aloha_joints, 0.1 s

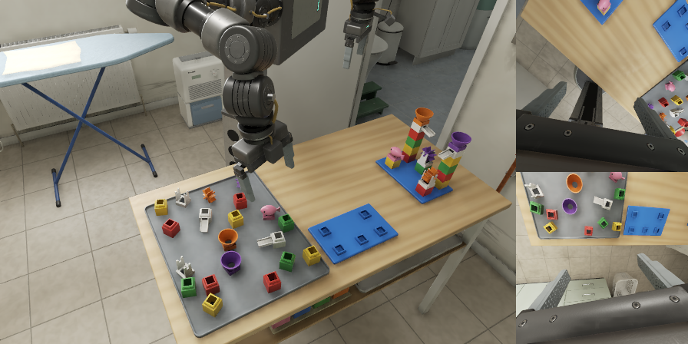R joints 1 114 -14 95 -63 28 115, 376 -643 407, 16 13 -98, 24 96 16, 110. L joints 122 -4 -97 126 -63 21 -137, 316 -12 411, 0 0 -100, 0 -100 0, 110. Torso joints 917. Base. Camera 657 -1144 953, -39 62 -68, 85 53 1
[2.137, -0.068, -1.692, 2.200, -1.097, 0.359, -2.392, 1.00, 0.015, 1.981, -0.247, 1.663, -1.107, 0.493, 2.004, 1.00, 0.917, 0.000, 0.000, 0.000]

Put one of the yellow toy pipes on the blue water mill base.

[2.138, -0.068, -1.691, 2.200, -1.097, 0.361, -2.391, 1.00, 0.144, 1.886, -0.473, 1.528, -1.066, 0.482, 1.880, 1.00, 0.917, 0.000, 0.000, 0.000]
